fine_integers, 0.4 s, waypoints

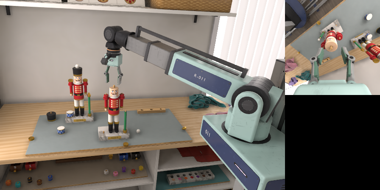R 462 -481 324, 1 -1 -100, 86 -50 1, 53. Base. Camera 585 594 705, -23 -89 -38, -97 23 6
46208,-48107,32360,27147,15624,9,5318,0,0,0

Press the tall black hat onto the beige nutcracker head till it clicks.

60002,-53048,30053,27167,15636,1,6812,1,1,0
